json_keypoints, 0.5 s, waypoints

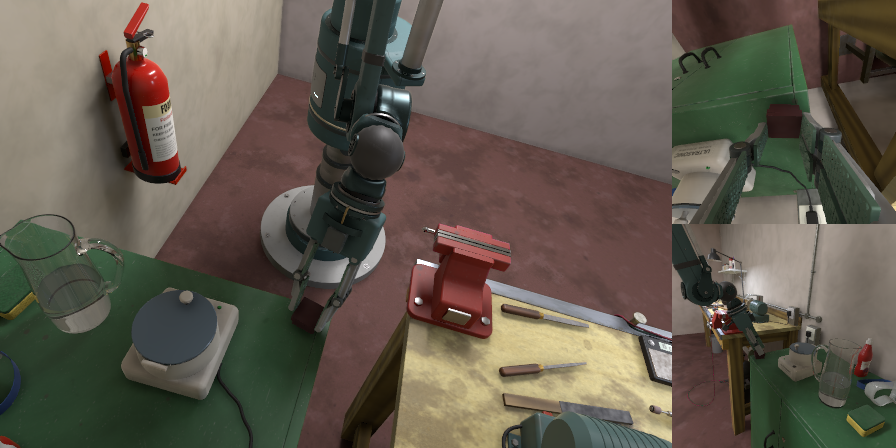R 336 758 789, 31 33 -89, -74 67 -1, 49. Camera 510 1117 1465, -30 -60 -74, -95 26 17
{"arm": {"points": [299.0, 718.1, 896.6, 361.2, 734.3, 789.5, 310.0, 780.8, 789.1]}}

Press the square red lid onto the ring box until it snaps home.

{"arm": {"points": [299.2, 718.0, 890.6, 370.2, 726.3, 783.5, 301.0, 788.9, 783.2]}}
